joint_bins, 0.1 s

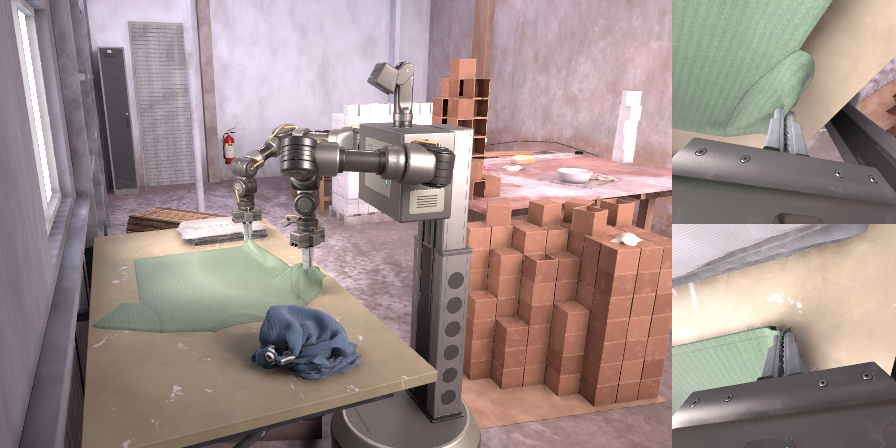R joints 92 57 -115 92 -67 1 30, 494 -464 840, 0 0 -100, -100 -8 0, 3. L joints 97 -5 -113 113 -66 -3 -37, 371 0 874, 1 0 -100, -90 -44 -1, 4. Torso joints 737. Base. Camera 785 1553 1467, -30 -91 -27, -95 31 0

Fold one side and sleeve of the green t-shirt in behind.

129 127 129 127 126 129 128 0 132 130 130 125 128 133 118 0 128 128 128 128
